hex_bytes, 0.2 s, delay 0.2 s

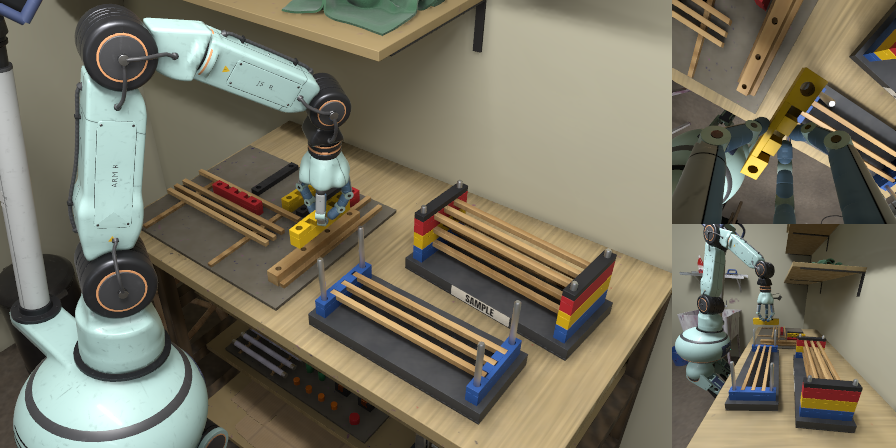R -55 816 1080, -5 100 8, 78 9 -62, 20, tips 0 -27 147, 10 8 145, -12 8 144. Base. Camera 1033, -2 61 79, 100 4 0

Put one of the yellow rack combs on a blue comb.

7FC8B481E7E97FA81DF68800800800800800800800800800800800800
